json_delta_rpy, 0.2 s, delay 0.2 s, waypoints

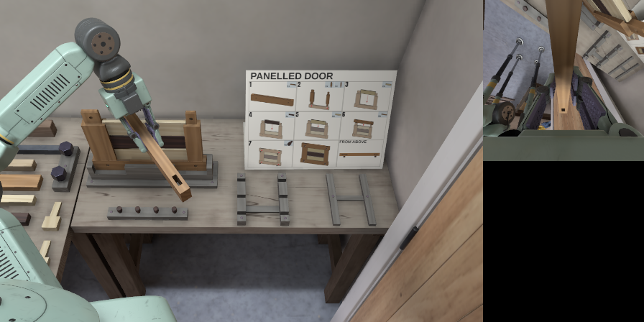R 633 -153 326, -26 -22 -94, 42 -90 10, 24. Base. Camera 2 -228 1078, 58 -13 -81, -18 -98 2

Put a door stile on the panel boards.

{"arm": {"position": {"x": 62.7, "y": 8.6, "z": 20.0}, "rotation": {"roll": -1.2, "pitch": 2.1, "yaw": 17.6}, "grip": 0.00}, "base": {"forward": 0.2, "left": -0.3, "turn_left": 0.0}}
